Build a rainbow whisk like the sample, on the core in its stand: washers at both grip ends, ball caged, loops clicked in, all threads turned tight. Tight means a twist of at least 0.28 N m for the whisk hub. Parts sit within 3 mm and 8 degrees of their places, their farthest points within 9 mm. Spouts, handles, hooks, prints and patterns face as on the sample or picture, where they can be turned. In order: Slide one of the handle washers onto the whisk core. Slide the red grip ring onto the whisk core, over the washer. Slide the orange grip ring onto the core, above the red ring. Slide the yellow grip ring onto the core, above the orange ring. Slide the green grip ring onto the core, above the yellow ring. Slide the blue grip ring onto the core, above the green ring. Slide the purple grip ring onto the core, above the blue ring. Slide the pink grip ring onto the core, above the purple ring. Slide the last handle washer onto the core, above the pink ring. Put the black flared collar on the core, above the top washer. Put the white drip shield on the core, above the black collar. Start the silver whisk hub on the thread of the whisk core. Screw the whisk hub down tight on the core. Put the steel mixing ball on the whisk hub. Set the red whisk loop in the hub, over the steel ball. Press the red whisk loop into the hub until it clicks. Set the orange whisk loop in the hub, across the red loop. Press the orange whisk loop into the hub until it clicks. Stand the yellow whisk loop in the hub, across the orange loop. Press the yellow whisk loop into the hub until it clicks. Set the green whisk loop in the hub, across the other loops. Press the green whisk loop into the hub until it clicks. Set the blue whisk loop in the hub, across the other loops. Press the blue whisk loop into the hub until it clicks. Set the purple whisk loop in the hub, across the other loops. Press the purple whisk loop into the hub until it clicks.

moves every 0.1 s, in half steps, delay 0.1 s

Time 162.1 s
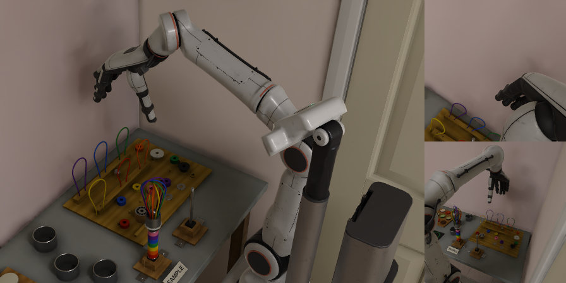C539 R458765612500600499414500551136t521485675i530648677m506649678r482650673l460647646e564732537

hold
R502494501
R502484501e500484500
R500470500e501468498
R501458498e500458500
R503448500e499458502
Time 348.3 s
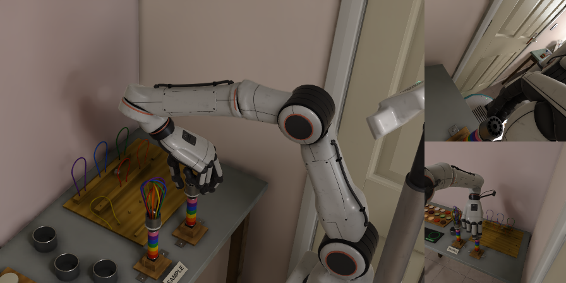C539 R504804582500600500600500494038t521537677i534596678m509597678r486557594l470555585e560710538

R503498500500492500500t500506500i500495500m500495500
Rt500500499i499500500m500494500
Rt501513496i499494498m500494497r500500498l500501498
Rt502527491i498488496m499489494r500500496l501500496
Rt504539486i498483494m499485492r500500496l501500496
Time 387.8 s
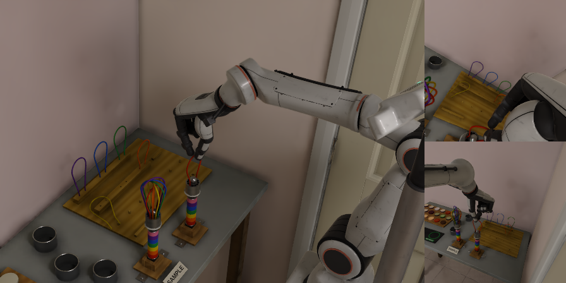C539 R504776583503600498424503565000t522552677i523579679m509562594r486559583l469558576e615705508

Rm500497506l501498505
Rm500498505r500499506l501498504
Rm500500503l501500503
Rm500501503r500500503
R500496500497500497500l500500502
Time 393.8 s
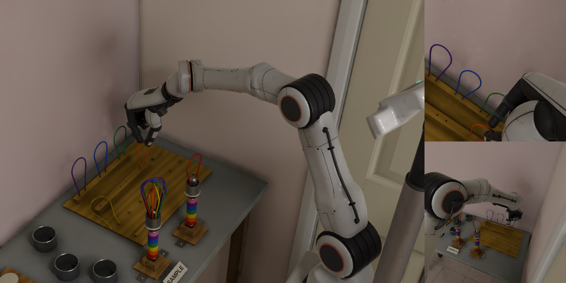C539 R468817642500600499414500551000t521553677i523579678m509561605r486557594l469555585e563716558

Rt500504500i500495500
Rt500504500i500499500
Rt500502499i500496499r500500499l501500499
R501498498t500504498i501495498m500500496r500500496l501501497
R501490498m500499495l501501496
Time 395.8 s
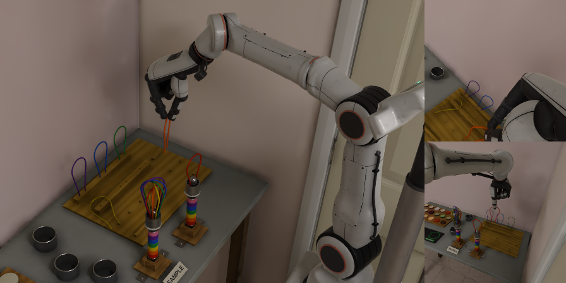C539 R486765607502600499406502533000t521555677i523575679m509562595r486559584l469558577e588702529

R542430426498488496500
R544434427495486496500
R547440430497486495500
R547452435497486495500
R539474452497488495500
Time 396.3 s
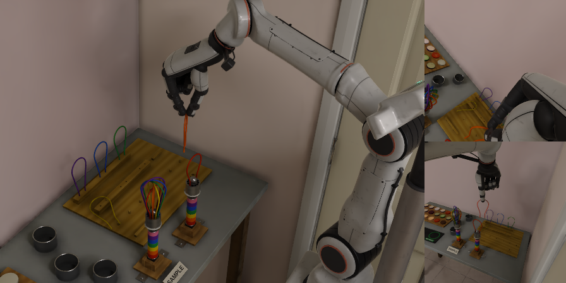C539 R498748588505600500402505521000t521555677i523575679m509562595r486559584l469558577e600702517

R528494474497492495500
R515502489
R505502497497498497500
hold
hold
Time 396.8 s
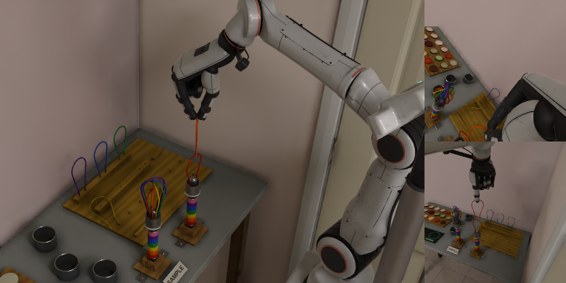C539 R503746582507600498402507516000t521555677i523575679m509562595r486559584l469558577e604703512

hold
hold
R502500501
hold
hold
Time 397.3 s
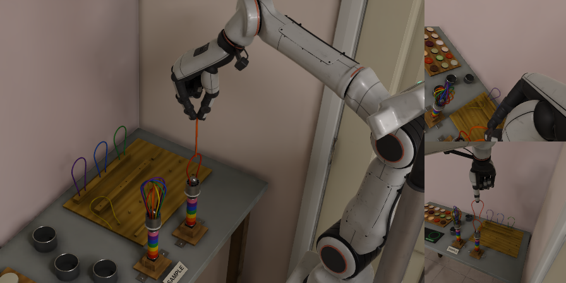C539 R503746583508600498402508516000t521555677i523575679m509562595r486559584l469558577e604703513

hold
R500498500500502503500
R500498500502506504500
R501500498503508503500
R501502498502506501500
R500506500
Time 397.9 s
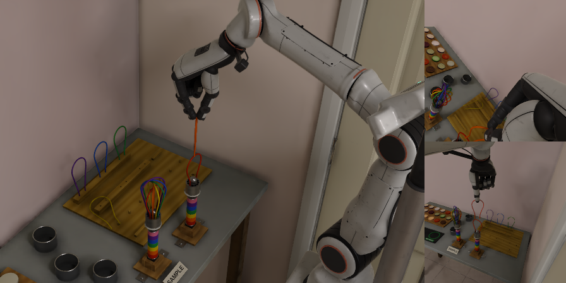C539 R503746583506600499402506520000t521555677i523575679m509562595r486559584l469558577e605703512

R502512501
R502524501
R502536501
R500554500
R501568498
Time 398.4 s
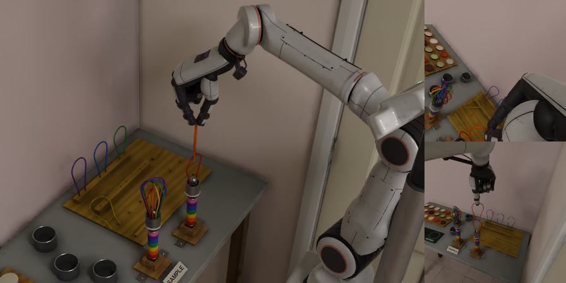C539 R503752583506600499402506521000t521555677i523575679m509562595r486559584l469558577e606703511

R501570498
R502562501
R502546501
R502528501
R501510498
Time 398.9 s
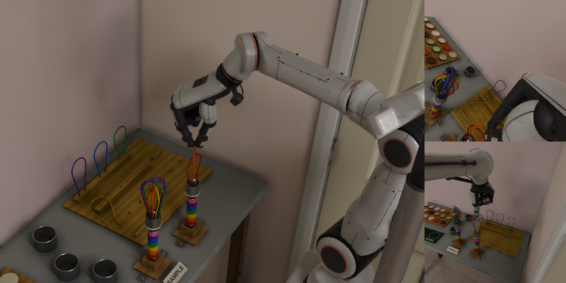C539 R503768583506600498402506521000t521555677i523575679m509562595r486559584l469558577e607703510

hold
hold
hold
R502500501
R502502501502500501500
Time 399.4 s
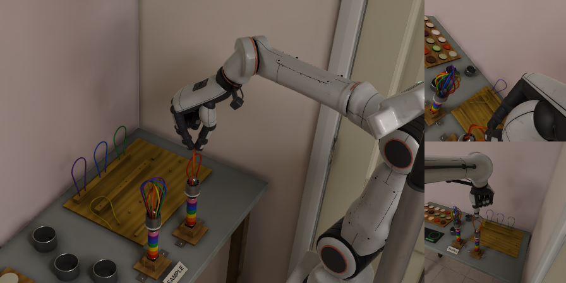C539 R503770582505600499402506521000t521555677i523575679m509562595r486559584l469558577e607703510

R501504498
R501504498
R502504501501500498500
R502504501t503506498i501495498l500500499
R500504500
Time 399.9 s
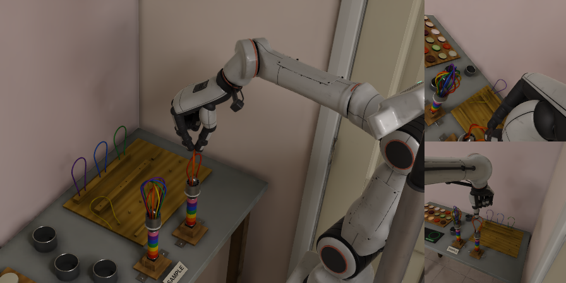C539 R503771582505600500402505521000t521555677i523575679m509562595r486559584l469558577e608704509

R500506500
R502508501
R503510500
R503510500
R500510500t500506499l501500500
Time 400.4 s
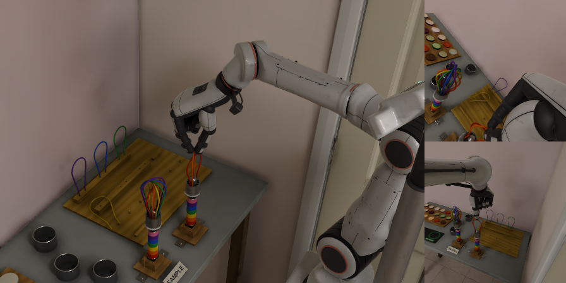C539 R503773582506600500402506521000t522556677i523576678m509562595r486559584l469558576e608704509

R500508500
hold
R502500501
hold
hold
Rt501504498i501496499
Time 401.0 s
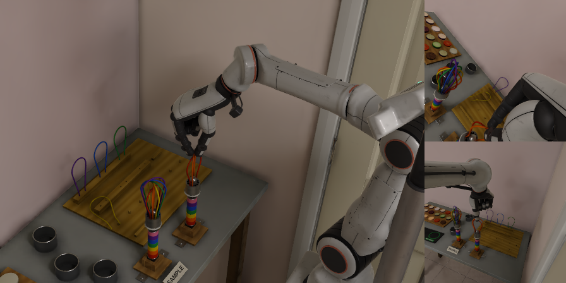C539 R503775583506600500402506521000t521556677i523576678m509562595r486559584l470558576e607704509

Rt500501500i500499500
Rt500499500i500501500
Rt500498500
Rt500498500i500502500
Rt500498500i499502500
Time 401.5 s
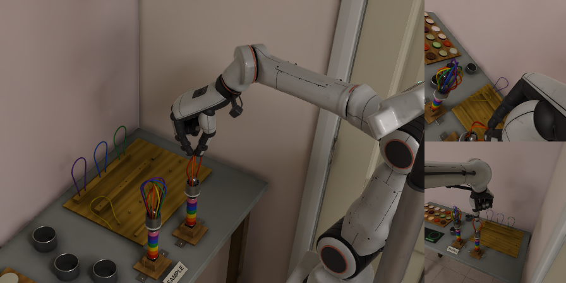C539 R503775583506600500402505521000t521554677i523577679m509562595r486559584l470558576e607704509

Rt500495500i499506500m500500502r500499502l500499501
Rt500496500m500498505r500499503l500499502
Rm500499508l500499502
Rm499500507r500500503l500500502
Rm500500503r500500503l500500502
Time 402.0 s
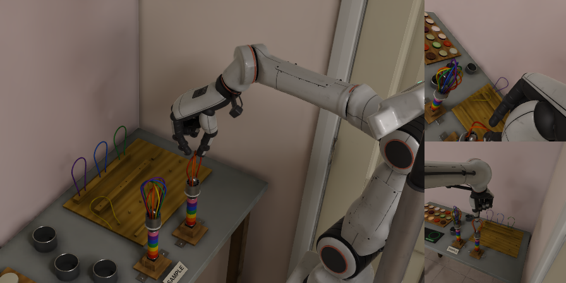C539 R503775583506600500402505521001t521549677i523583679m509561601r486558587l469557578e607704509

R499492502498500496500m500501503l500500502
R496486502497502492500r499500503l500500502
R484486507493502484500r499500503l501500502
R474490509493500478500r500500503l501500502
R474502509494498479500l501500502
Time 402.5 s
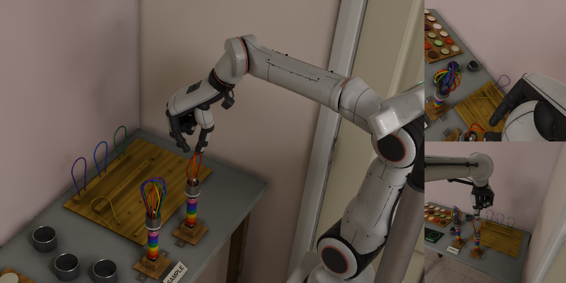C539 R501772583514599496403515522002t521549677i523583679m509562605r486558591l469556581e604703513

R480512504496500486500r500499502l500500502
R490516502498500493500
R499516502l500499502
R503514500l501499501
R503520500
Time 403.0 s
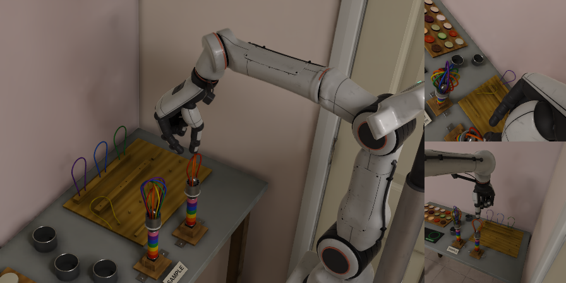C539 R498775584524597494405524521003t521549677i523583679m509562605r486557594l469556584e596702521

Rt501502499
R503518500
Rt501503499
hold
R503516500500500503500t501503500
R504508498502500507500
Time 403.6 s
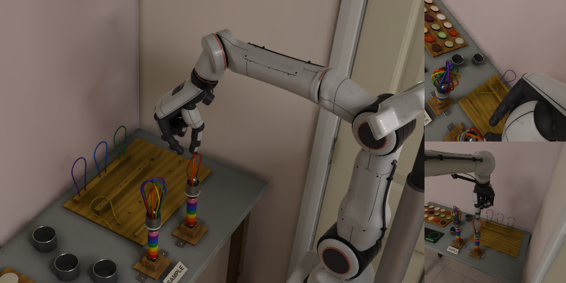C539 R498775584524597494405525521003t521549676i523583679m509562605r486557594l470555584e595702521

R506498500502500513500
R508478499505500522500t502503500
R508460499507500529500
R502464501506498526500t500499500
R488490505504494520500
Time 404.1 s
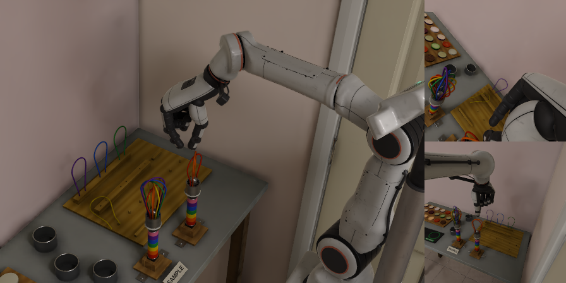C539 R498769584508600498403508521000t522552676i523583679m509562605r486557594l470555584e602702515

R464526514502490513500t499498500
R446554517499486507500
R435574521500484503500
R434580522500482503500
R435584521500482503500
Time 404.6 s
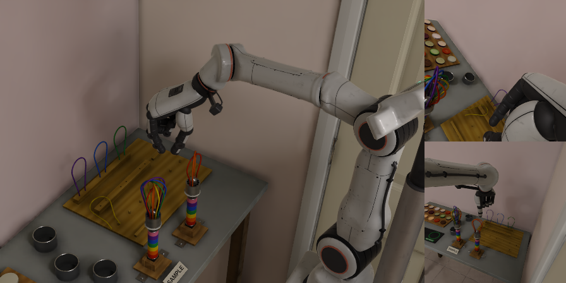C539 R485781588500600500400500510002t522550676i523583679m509562605r486557594l470555584e596702520

R436586522500482503500
R438588521500480503500
R441588520500480503500
R442592519502480501500
R443592520502480501500
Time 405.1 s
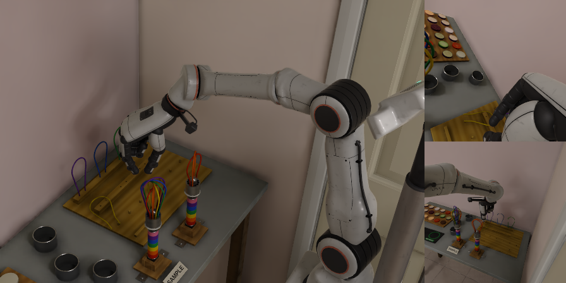C539 R468804594501600499400500491002t522550676i523583679m509562605r486557594l470555584e577705537

R446590520500480503500
R448590518500480503500
R452586517500482503500
R457576513502484504500
R468558510502488504500
